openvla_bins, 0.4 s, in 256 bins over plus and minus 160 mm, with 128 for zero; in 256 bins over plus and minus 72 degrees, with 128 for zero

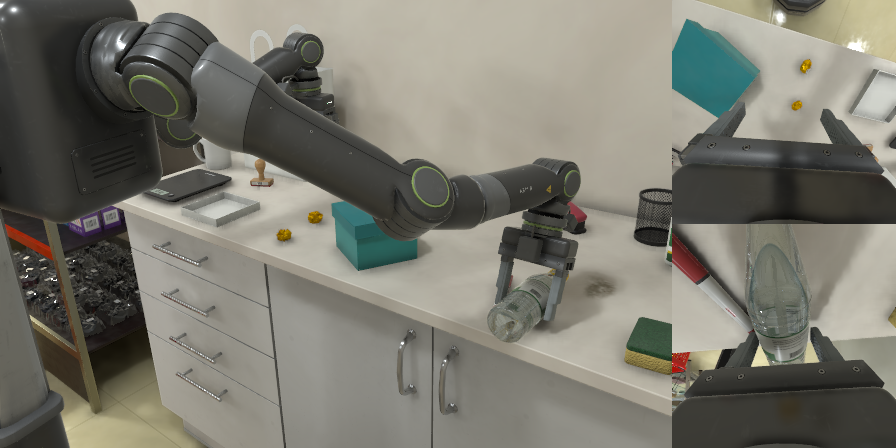R 310 133 1028, -18 98 12, 75 22 -63, 75. L -56 -157 1339, 5 92 38, -85 -16 51, 110. Camera 571, -5 -92 -39

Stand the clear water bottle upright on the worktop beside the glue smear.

129 128 128 128 128 128 160 128 128 128 128 128 128 255
